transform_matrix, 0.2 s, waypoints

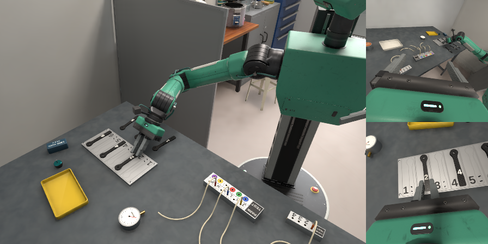R 508 -598 28, 64 -26 -72, -37 -93 1, 15. L 450 56 261, 41 -87 -29, -90 -44 5, 110. Base. Camera 1104 -200 721, -74 -27 -62, -34 94 0
right matrix: 0.673 -0.372 0.640 0.508 -0.264 -0.928 -0.262 -0.598 0.691 0.007 -0.723 0.028; gripper: 0.015
left matrix: 0.172 -0.898 0.405 0.450 -0.238 -0.437 -0.868 0.056 0.956 0.053 -0.288 0.261; gripper: 0.110
base: 0.000 0.000 0.000

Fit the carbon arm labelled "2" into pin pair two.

right matrix: 0.672 -0.372 0.640 0.508 -0.263 -0.928 -0.263 -0.598 0.692 0.008 -0.722 0.024; gripper: 0.000
left matrix: 0.171 -0.898 0.405 0.450 -0.237 -0.437 -0.868 0.056 0.956 0.052 -0.288 0.261
